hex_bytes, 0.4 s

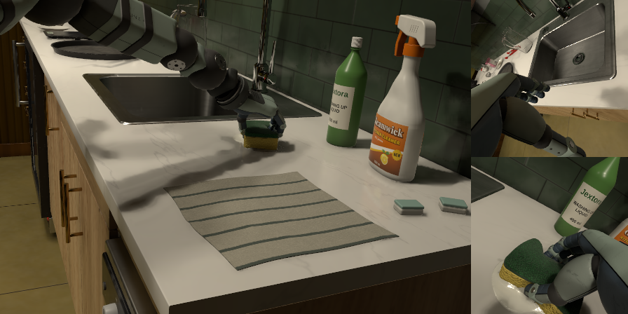R 70 282 960, 11 90 41, 96 -21 19, 38, tips 13 13 105, 17 64 105, 3 63 106, -11 65 102. L -352 35 926, 0 100 0, -35 0 -94, 81, tips 13 10 103, 18 -89 104, 3 -89 105, -11 -90 102. Camera 1212, 3 33 94, 100 -8 0

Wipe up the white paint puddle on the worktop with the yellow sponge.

83263A7B9800800800B808008008008008008008008008007FD81E800800800800800800800000800800800800800800800800800800800800
